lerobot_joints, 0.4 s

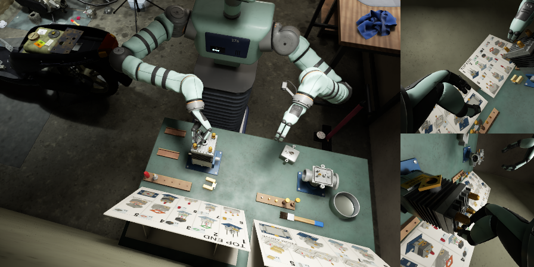R joints 96 50 -72 114 52 -71 27, 589 -16 203, 81 -22 -54, 26 97 0, 0, tips 16 32 103, 14 48 106, 5 38 53. L joints 39 64 6 131 84 -93 60, 507 260 242, 41 -13 -90, -86 26 -43, 37, tips 12 -14 105, 17 -64 105, 4 -64 106. Torso joints 185. Base. Camera 933 93 969, -45 -12 -89, -24 97 -1
{"right_j1.pos": 95.8, "right_j2.pos": 49.8, "right_j3.pos": -71.8, "right_j4.pos": 113.6, "right_j5.pos": 52.4, "right_j6.pos": -71.0, "right_j7.pos": 26.6, "right_grip.pos": 0, "right_thumb_x.pos": 16.2, "right_thumb_y.pos": 31.8, "right_thumb_z.pos": 102.9, "right_index_x.pos": 14.3, "right_index_y.pos": 48.0, "right_index_z.pos": 105.8, "right_middle_x.pos": 5.2, "right_middle_y.pos": 37.6, "right_middle_z.pos": 53.0, "left_j1.pos": 38.7, "left_j2.pos": 63.6, "left_j3.pos": 6.1, "left_j4.pos": 131.4, "left_j5.pos": 84.2, "left_j6.pos": -92.7, "left_j7.pos": 59.9, "left_grip.pos": 46, "left_thumb_x.pos": 12.5, "left_thumb_y.pos": -14.3, "left_thumb_z.pos": 104.8, "left_index_x.pos": 17.2, "left_index_y.pos": -64.1, "left_index_z.pos": 105.5, "left_middle_x.pos": 3.6, "left_middle_y.pos": -64.2, "left_middle_z.pos": 105.5, "t1.pos": 185.3, "forward.pos": 0.0, "left.pos": 0.0, "turn_left.pos": 0.0}

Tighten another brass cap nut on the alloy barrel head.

{"right_j1.pos": 95.7, "right_j2.pos": 49.8, "right_j3.pos": -71.9, "right_j4.pos": 113.3, "right_j5.pos": 52.2, "right_j6.pos": -70.6, "right_j7.pos": 26.2, "right_grip.pos": 4, "right_thumb_x.pos": 16.3, "right_thumb_y.pos": 27.6, "right_thumb_z.pos": 102.9, "right_index_x.pos": 13.5, "right_index_y.pos": 51.9, "right_index_z.pos": 105.0, "right_middle_x.pos": 5.2, "right_middle_y.pos": 37.6, "right_middle_z.pos": 52.9, "left_j1.pos": 38.7, "left_j2.pos": 63.6, "left_j3.pos": 6.1, "left_j4.pos": 131.4, "left_j5.pos": 84.2, "left_j6.pos": -92.7, "left_j7.pos": 59.9, "left_grip.pos": 46, "left_thumb_x.pos": 12.3, "left_thumb_y.pos": -14.3, "left_thumb_z.pos": 104.8, "left_index_x.pos": 17.2, "left_index_y.pos": -64.2, "left_index_z.pos": 105.4, "left_middle_x.pos": 3.6, "left_middle_y.pos": -64.3, "left_middle_z.pos": 105.5, "t1.pos": 185.2, "forward.pos": 0.1, "left.pos": 0.0, "turn_left.pos": 0.0}
